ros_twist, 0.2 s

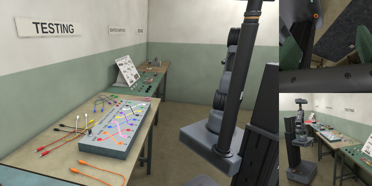R 229 -332 240, 0 0 -100, 0 -100 0, 94. Base. Camera -392 825 532, 79 -51 -34, -53 -85 2

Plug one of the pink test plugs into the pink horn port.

twist: {linear: {x: 0.000, y: 0.000, z: 0.000}, angular: {x: 0.00, y: 0.00, z: 0.00}}
gripper: {position: 0.094}
cmd_vel: {linear: {x: 0.195, y: 0.011}, angular: {z: 0.62}}
